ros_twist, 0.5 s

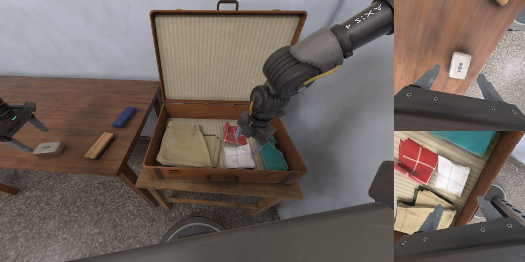R 394 -246 194, 0 1 -100, -90 -43 0, 81. L 528 556 207, 0 0 -100, -100 1 0, 89. Base. Head -9 49. Camera 127 -11 609, 65 -10 -75, -15 -99 0

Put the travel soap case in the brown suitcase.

right_twist: {linear: {x: 0.000, y: 0.000, z: 0.000}, angular: {x: 0.00, y: 0.00, z: 0.00}}
right_gripper: {position: 0.081}
left_twist: {linear: {x: -0.007, y: 0.010, z: -0.073}, angular: {x: 0.00, y: 0.00, z: 0.00}}
left_gripper: {position: 0.074}
cmd_vel: {linear: {x: 0.000, y: 0.000}, angular: {z: 0.000}}
head: {pan: 0.00, tilt: 0.00}
